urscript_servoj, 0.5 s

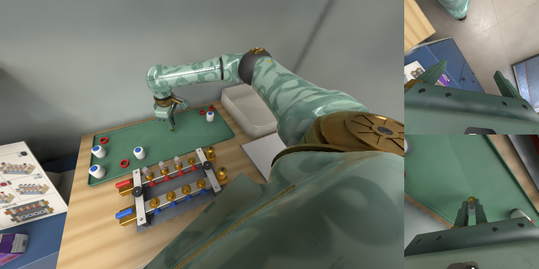R joints 91 42 -96 92 116 -99 42, 507 -231 980, 0 -2 -100, -63 78 -2, 15. L joints 88 119 -68 137 -118 121 -173, 204 463 1123, 0 1 -100, -50 87 0, 110. Torso joints 377. Base. Head -42 50. Camera 110 -51 1409, 48 -43 -77, -67 -74 0
servoj([1.5823, 0.7267, -1.6704, 1.6003, 2.0245, -1.7296, 0.7316]) # right
rq_move(220) # right
servoj([1.5420, 2.0847, -1.1920, 2.3861, -2.0647, 2.1187, -3.0161]) # left
rq_move(0) # left
set_torso([0.377])
set_base([0.000, 0.000, 0.0000])
set_head([-0.7319, 0.8718])

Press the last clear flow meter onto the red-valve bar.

servoj([1.7216, 0.8493, -1.7727, 2.0489, 2.0639, -1.7297, 1.3939]) # right
rq_move(231) # right
set_base([0.000, 0.000, 0.0001])
